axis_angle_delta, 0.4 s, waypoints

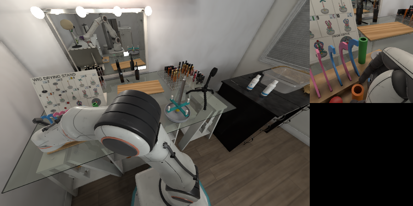R 535 436 53, 38 35 -86, 68 -74 0, 28, tips 21 32 177, 22 101 178, 8 62 106, -14 57 94, -30 56 85. Base. Camera 18 130 632, 68 -25 -69, -34 -94 0

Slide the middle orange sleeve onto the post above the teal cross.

position: 0.0 0.1 -0.4; rotation: 0.72 -0.69 0.00 0.1; gripper: 2.5; thumb: 0.0 0.4 0.0; index: -0.1 -0.3 0.0; middle: 0.0 0.0 0.0; ring: 0.0 0.0 0.0; little: 0.0 0.0 0.0
base: 0.0 0.0 0.0
